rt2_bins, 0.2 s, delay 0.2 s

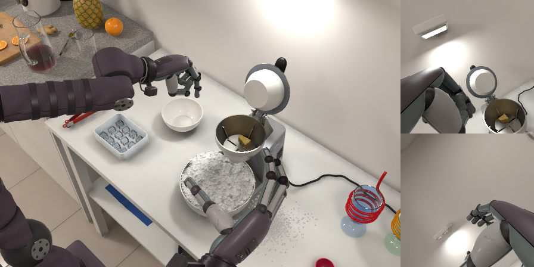R 335 -181 606, 59 81 1, 77 -57 29, 114, tips 15 -24 137, 21 109 141, 4 109 141, -13 110 136, -28 111 118. L 585 135 402, 37 -29 -88, -91 8 -41, 0, tips 21 -47 90, 16 -42 141, 6 -35 80, -9 -32 70, -22 -31 63. Camera 6 -438 1175, 47 46 -75, 68 -73 -1

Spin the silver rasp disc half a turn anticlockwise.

0 128 128 128 128 128 128 0 128 128 128 128 128 128 128 128 128 128 128 128 128 128 128 138 114 105 144 135 124 255 128 128 128 128 128 128 128 128 128 128 128 128 128 128 128
